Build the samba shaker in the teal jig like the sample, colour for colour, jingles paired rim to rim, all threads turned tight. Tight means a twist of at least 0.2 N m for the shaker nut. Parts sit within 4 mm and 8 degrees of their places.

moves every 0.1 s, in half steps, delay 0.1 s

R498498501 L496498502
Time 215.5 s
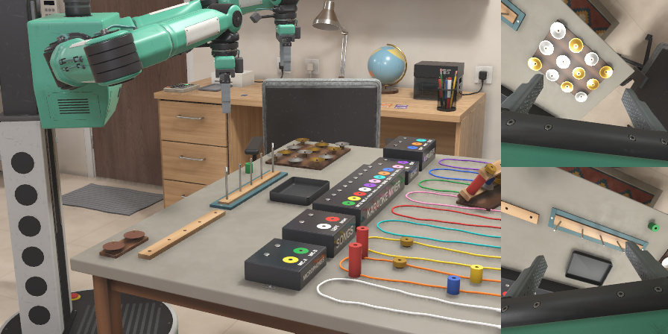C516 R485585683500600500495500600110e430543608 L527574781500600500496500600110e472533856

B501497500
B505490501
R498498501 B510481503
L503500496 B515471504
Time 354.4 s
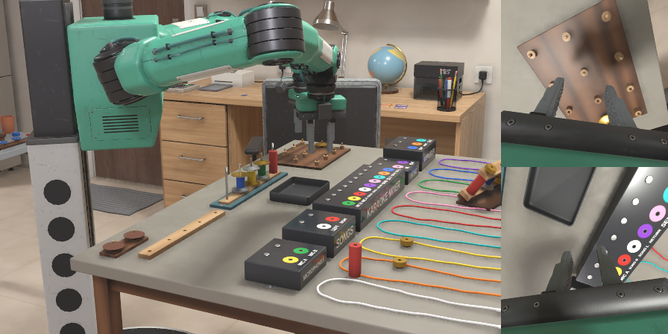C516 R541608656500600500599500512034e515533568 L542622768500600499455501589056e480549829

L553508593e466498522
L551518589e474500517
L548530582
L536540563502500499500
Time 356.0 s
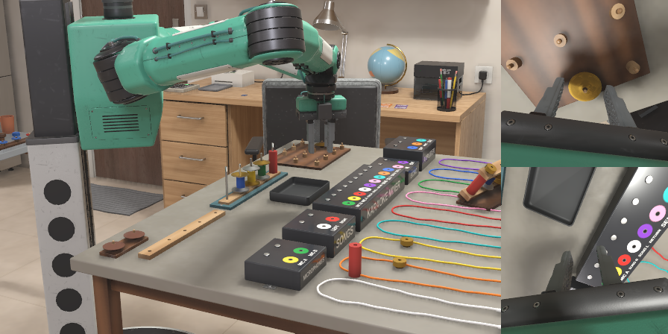C516 R541608656500600500599500512034e515532568 L557638796500600500454500589056e479557831

hold
L504502498500500500479
hold
L502504499
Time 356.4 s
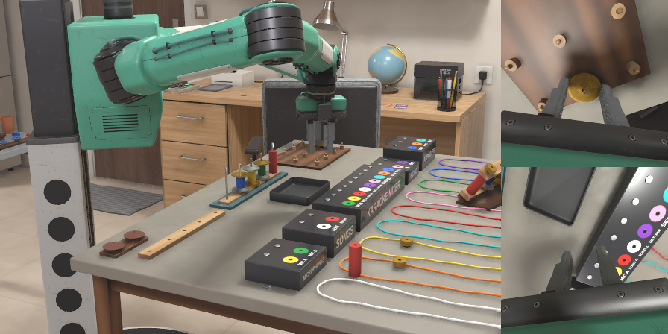C516 R541608656500600500599500512034e515532568 L557638796500600500454500589044e479557831

L502504499
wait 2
Re505490511 L503468497e481476512
L499438492
L481442458
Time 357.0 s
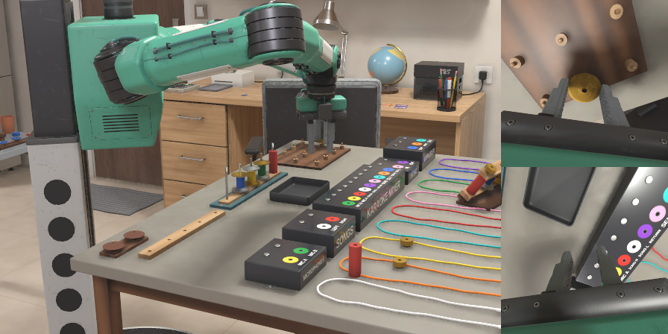C516 R541608656499600500599501512034e515532568 L557633795501600500455500589044e478555831

L460466423501500502500
L453478407
L452484403e490486506
L452486403e496484502
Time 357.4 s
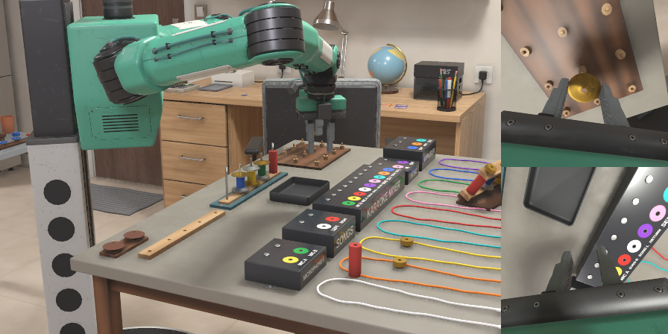C516 R541608656500600500599500512034e515533568 L548625780500600500454500589044e477551831

L452484403e501482497
L452484403
L452484403
L450484404
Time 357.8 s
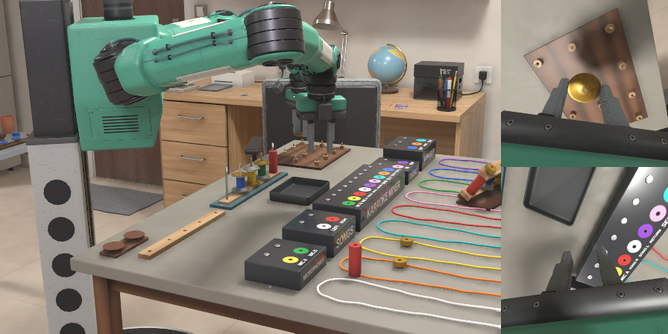C516 R541608656499600500599501512034e515533568 L537621759500600500454500589044e482548828

L451486406e519484484
L453486405e525478477
L452484403
L452484403
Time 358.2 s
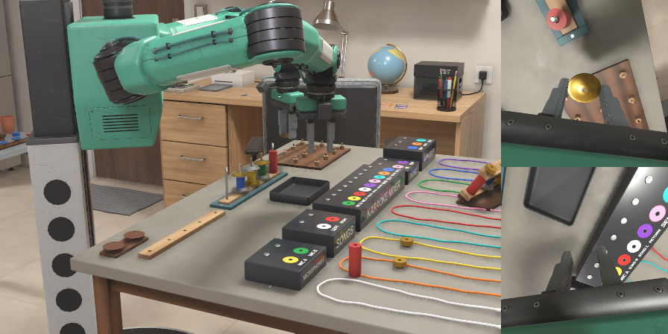C516 R541608656500600500599500512034e515532568 L525617738500600500454500589044e490545820

L452484403
L452484403
L453484405e538478446
L453486405e539478437
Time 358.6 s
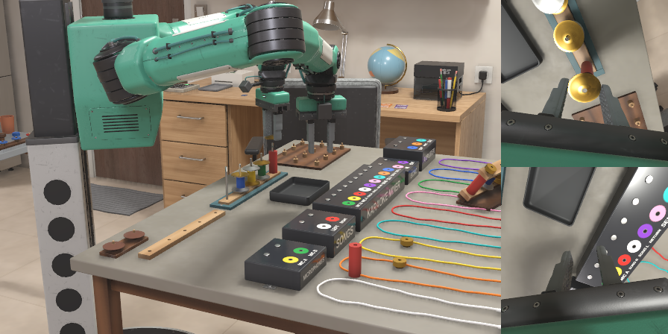C516 R541608656500600500599500512034e515533568 L514613717500600500454500589044e502543807

L452486403e539478430
L452484403
L452488403
L453506407
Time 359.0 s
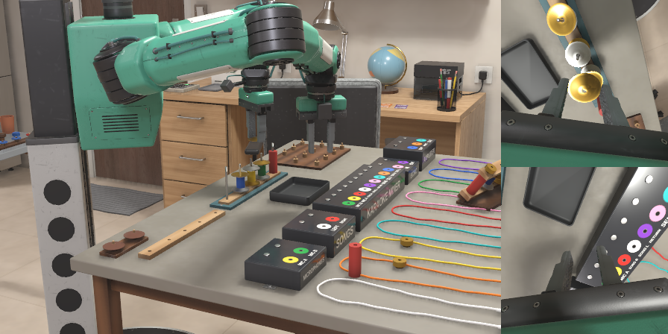C516 R541608656500600500599500512034e515532568 L502609697500600500454500589044e512539788

L456526414
L467540436
L482544460
L494528481
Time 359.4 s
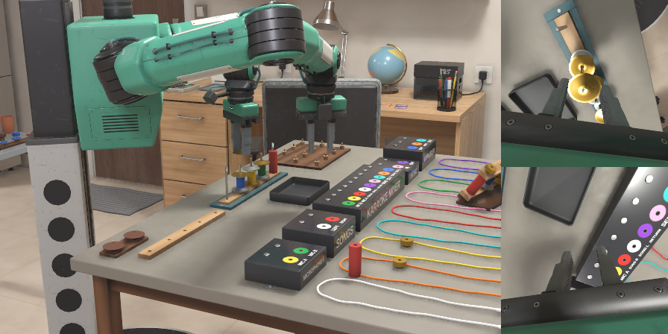C516 R541608656500600500599500512034e515532568 L493615681500600500455499589044e519542768

hold
L502504499
hold
hold
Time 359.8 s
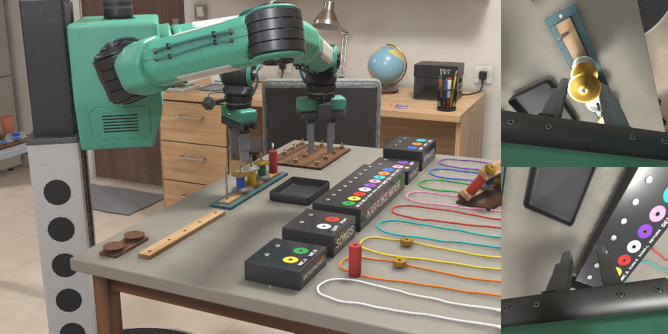C516 R541608656500600500599500512034e515532568 L493617680500600500454500589044e519544765

hold
L501512497
L501520497
L501520497e499496507
L503516497
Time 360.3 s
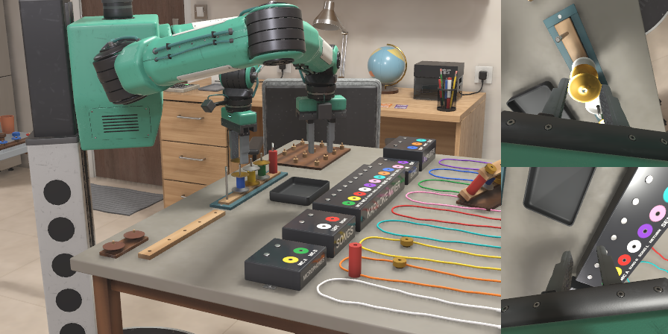C516 R541608656500600500599500512034e515532568 L493619680500600500455500589044e520545765

L504516498
L502520499
L502528499
L501534497
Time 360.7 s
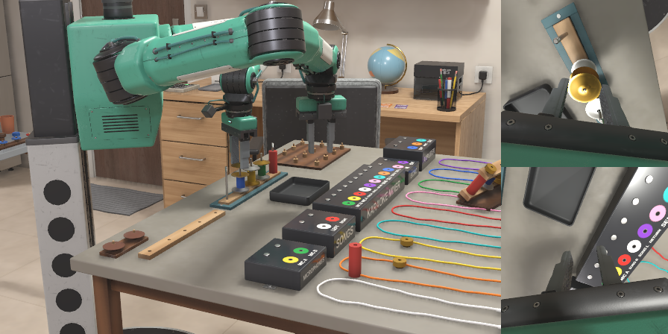C516 R541608656500600500599500512034e515532568 L493622680500600500455500589044e520546764

L503526497
L504514498500500500510
L502506499500500500509
hold
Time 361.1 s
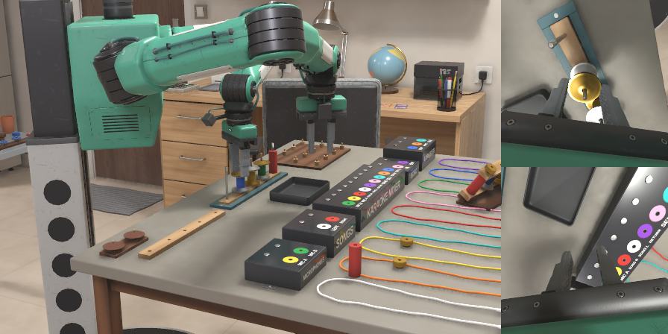C516 R541608656500600500599500512034e515532568 L493627679500600500455500589049e520550764

hold
hold
hold
L503476497
L503448497
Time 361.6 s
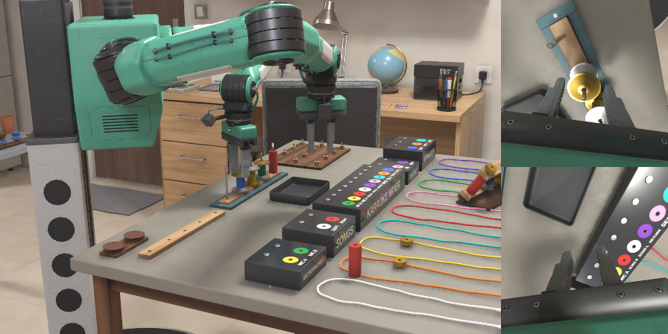C516 R541608656500600500599500512034e515532568 L493626680500600500455500589053e520550764

L504430498
L502424499e489440520
L501436497
L503456497
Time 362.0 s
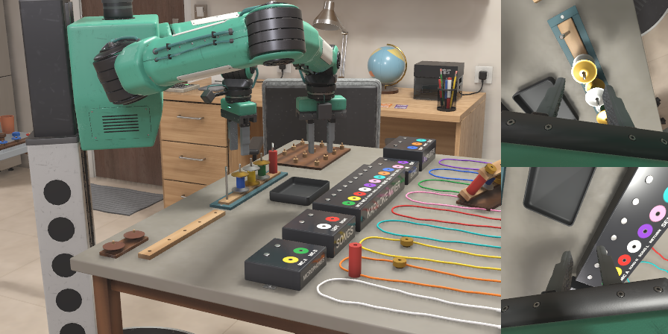C516 R541608656500600500599500512034e515532568 L493611680500600500455500589053e519541765

L504478498
hold
hold
L503504497
hold
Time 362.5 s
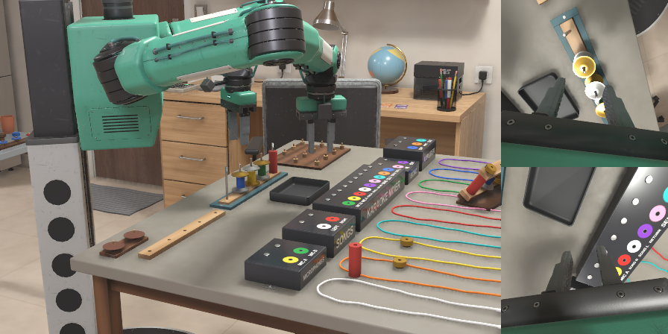C516 R541608656500600500599500512034e515533568 L493606680500600500455500589053e518537766

hold
B498500495
B494500482
B489500464
B484500450
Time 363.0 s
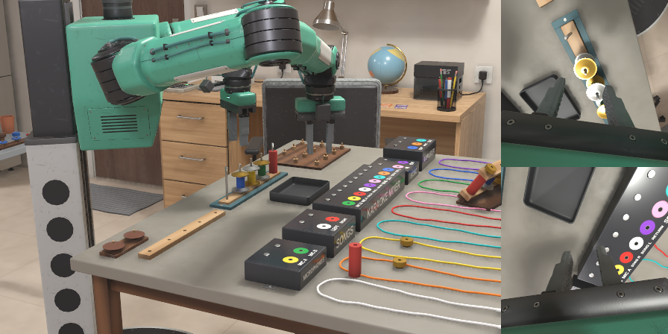C516 R539608653499600500599501510034e511532566 L492606678500600500457500590053e519537763

B480501441
B479502441
B482502448
B487501461
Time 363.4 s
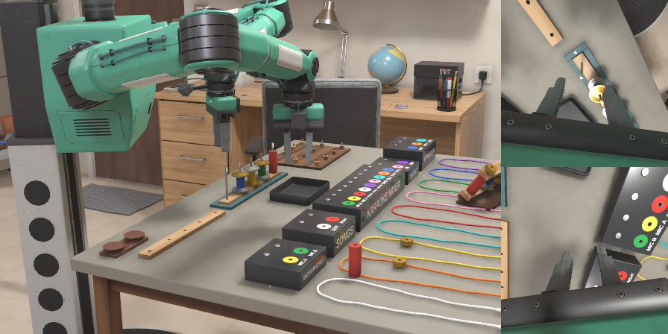C516 R524608631500600500600500494034e485532552 L481606663500600500472500596053e523538747

B494500479
hold
hold
hold
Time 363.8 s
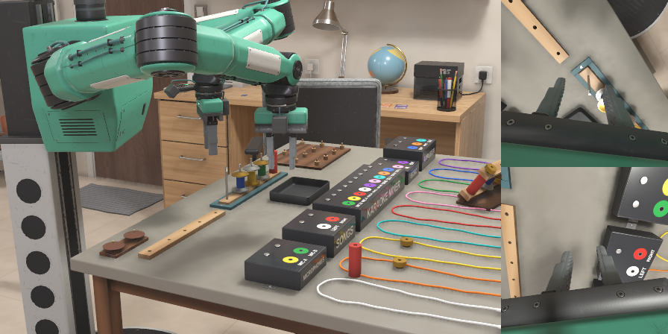C516 R517608623500600501599500486034e472533547 L476606658500600500479500598053e524538739

hold
hold
hold
hold
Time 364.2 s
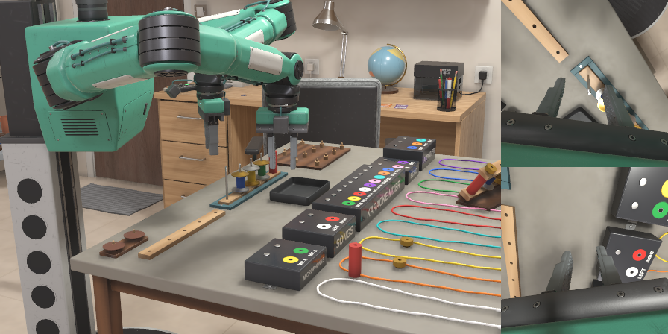C516 R517608623500600500599500487034e472533547 L476606658500600500479500598053e524538739

hold
hold
R517510470500496500508 L536502511500496500495
R533516438500492500500 L571504521500492500500
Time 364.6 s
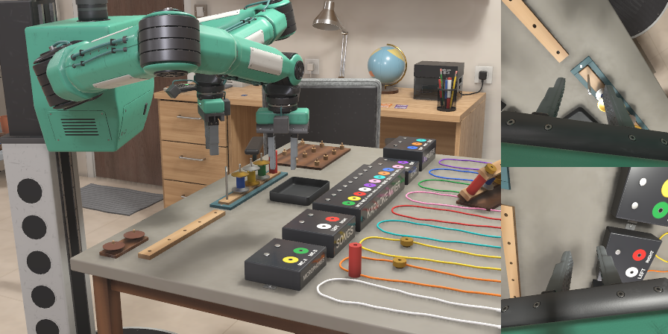C516 R517608623500600500599500487034e472533547 L477606658500600500479500598053e524538739

R544522419500492500500 L595504526500492500500
R547524412500490500500 L603504527500490500500
R547524407498488501500e458508467 L606502528500488500500
R549524405498490501500e460506470 L606502528500490500500
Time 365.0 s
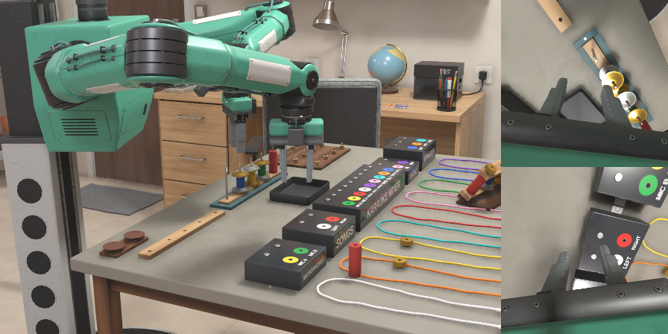C516 R525612607500600501600500493042e466537541 L495606663500600500472500596048e524540751

R549524405500490500500e461506472 L606502528500490500500
R549524405499488498500 L607504529500490500500
R547524407497488500500 L607504529499488498500
R547524407498490501500 L607504529499488498500e492488529
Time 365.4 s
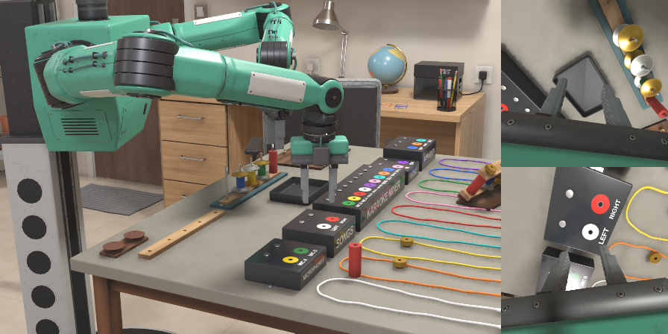C516 R535616586500600501600500502042e463541538 L518606669499600500465500594048e523542761

R550522407500490500500 L607502529500490500500
R547522409499490498500e483504488 L603502527500490500500
R539518426499492498500 L585502523499492498500
R530514447497494500500 L563504517499494498500
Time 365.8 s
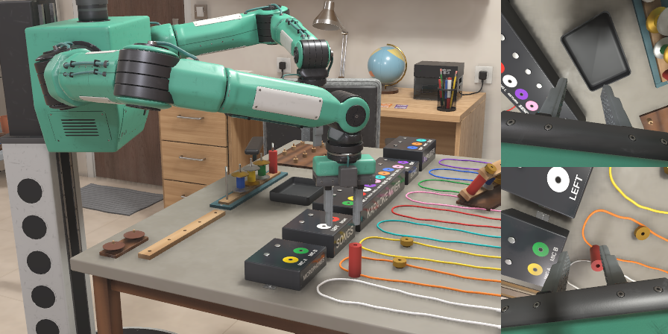C516 R545621565499600500600501510042e463545538 L540606675499600500457500590048e523543764

R517508472 L534504509
R508504491500498500500 L512502503502498499500
L503502500
L502502499500500500500
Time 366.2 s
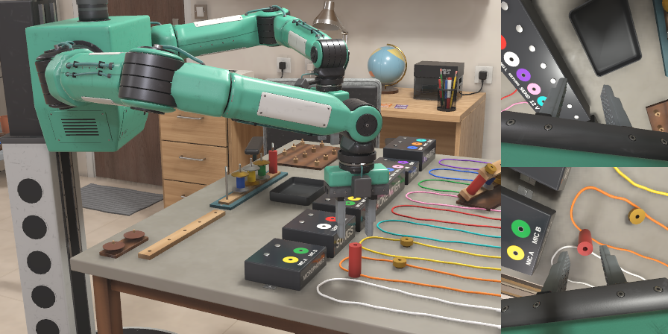C516 R548623558500600500599500513042e465546538 L549606677500600500455500589048e523544764

R503504500 L503504500
hold
R504504502 L505504504
R505502504
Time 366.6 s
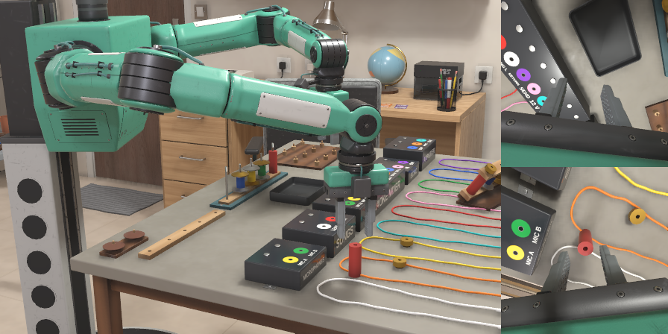C516 R548623558500600500599500513042e464547538 L548606677500600500455500589048e523544764

L504504502
hold
hold
hold
R504524499
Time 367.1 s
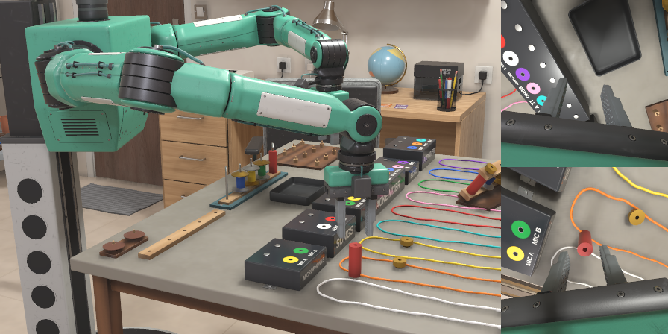C516 R548623559500600500599500513042e465547539 L549606678500600500455500589048e523544765

R504544499
R504550499
R504542499
R504528499
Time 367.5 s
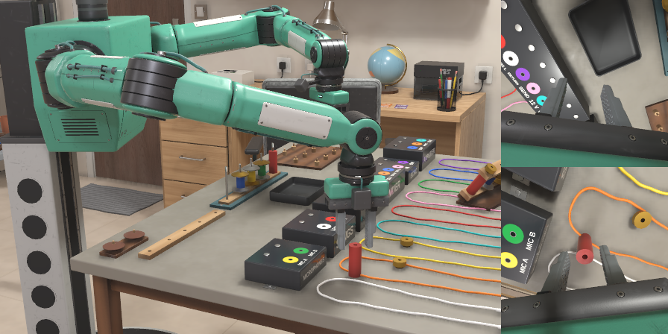C516 R548630558500600500599500513042e466550539 L549606678500600500455500589048e523544765

R504514502
R504506502
hold
R504502499498500501471
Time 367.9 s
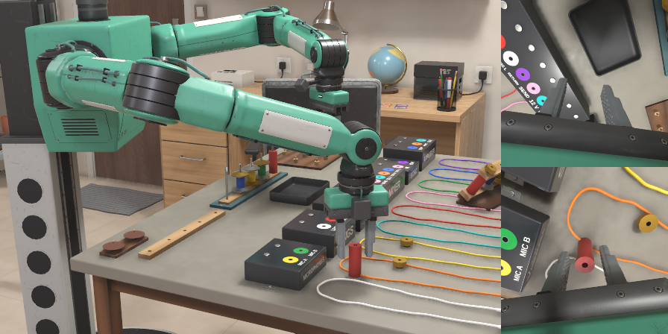C516 R548633559500600500599500513042e466551539 L549606678500600500455500589048e523544765

hold
R504504499
hold
hold
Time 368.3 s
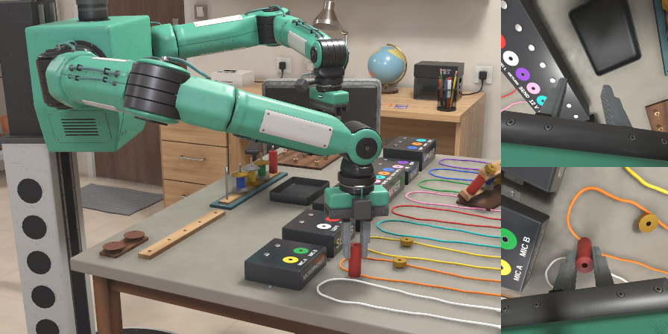C516 R548633558499600500599501513022e466551539 L549606678500600500455500589048e523544765

hold
hold
R503470500
R501436502e463454478
R496414515e458444477
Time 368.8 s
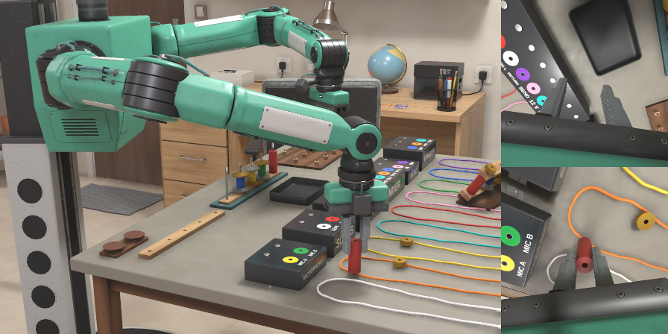C516 R548626558500600500599500513022e465548539 L549607677500600500455500589048e523544764

R487414530
R471438554
R458466577
R452484589
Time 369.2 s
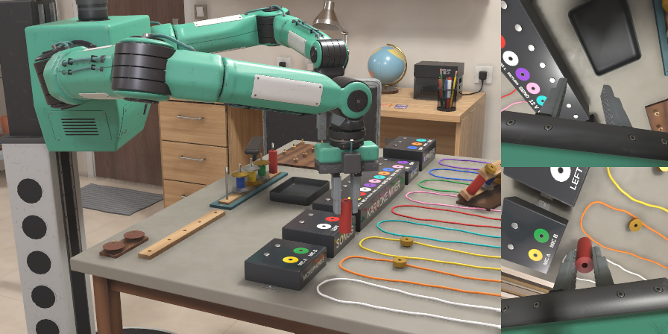C516 R543613567500600499599500513022e462542537 L549606678500600500455500589048e523544765

R450490590
R447492590e469476486
R449492591e474472489
R450492593e484476495
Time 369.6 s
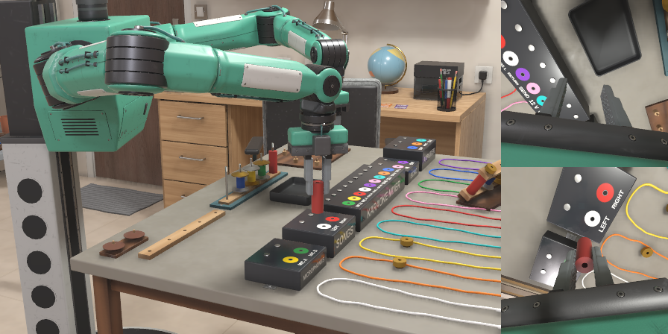C516 R531610586500600499599500513022e459539536 L549607678500600500455500589048e523544764

R450492593e492480499
R449490591e497478502
R449490591e502476506
R449492591e508476511
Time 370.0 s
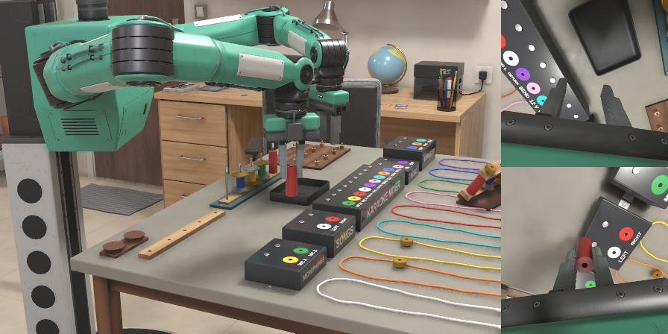C516 R519607606500600499599500513022e462535539 L549606678500600500455500589048e523544764

R449492591e514470519
R450490593
R449490591
R450490590
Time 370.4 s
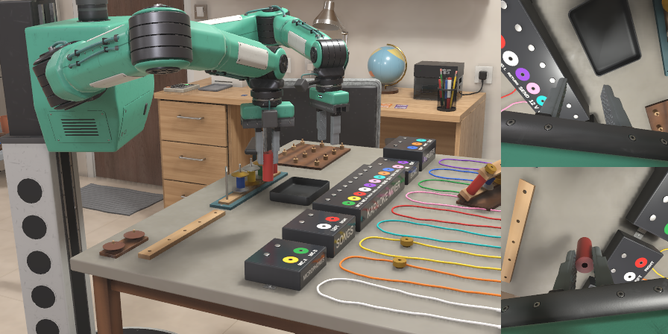C516 R506604629500600499599501513022e471530547 L549606678500600500455500589048e523544764

R450492590
R449492591e539462556
R449490591503500500500e539458566
R449490591e540458573
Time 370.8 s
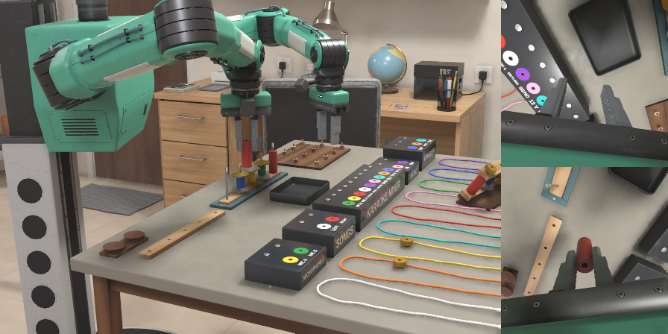C516 R495602646499600499599501513022e479526556 L549606678500600500455500589048e523544764

R451492587
R459494571
R471496552
R488498527
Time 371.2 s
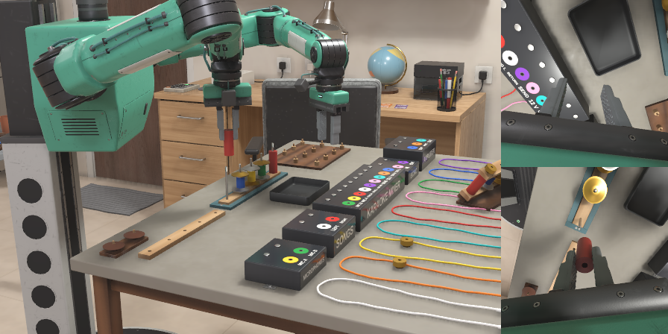C516 R485600662500600500599500513022e488521571 L549607678500600500455500589048e523544764

R498502507500500500500
hold
R503502500
R504504502
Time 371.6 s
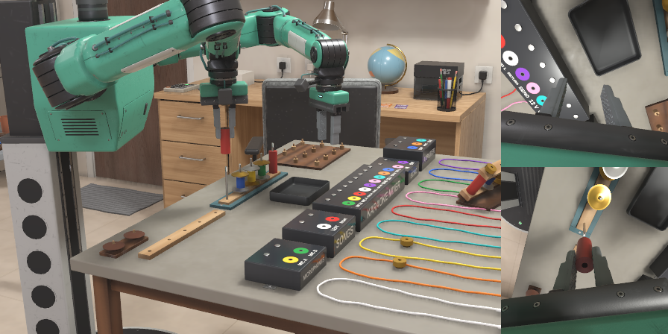C516 R484600664500600500599500513022e490521575 L549606678500600500455500589048e523544764

R503522500
R503540500
R503540500
R503532500
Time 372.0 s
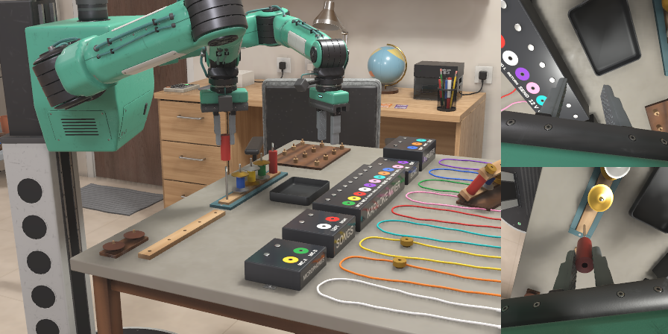C516 R484605665500600500599500513022e491523575 L549606678500600500455500589048e523544764

R503524500
R503522500
R503530500e505494514
R503544500
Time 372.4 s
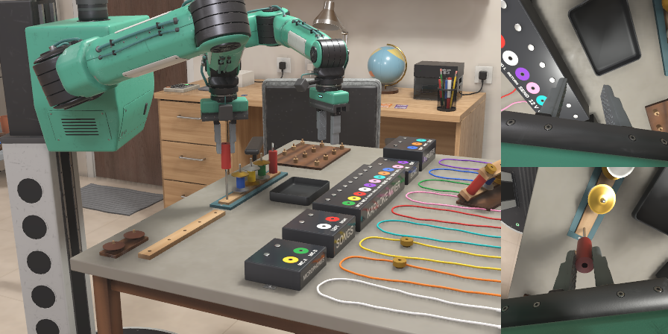C516 R484610665500600500599500513022e492526576 L549606678500600500455500589048e523544764

R503562500
R504574499
R504570499
R502560499
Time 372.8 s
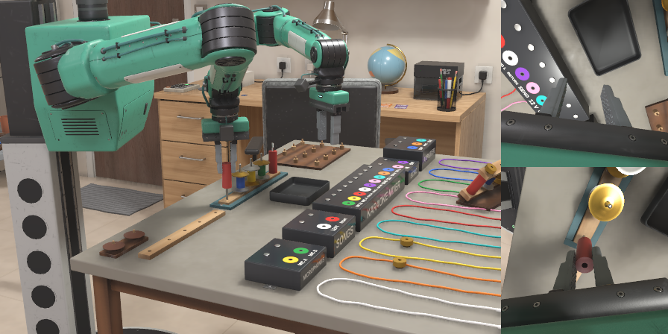C516 R484623665499600500599501513022e496533578 L549607678500600500455500589048e523544764

R502538499e508506517
R502518499500500500515
hold
R503506500
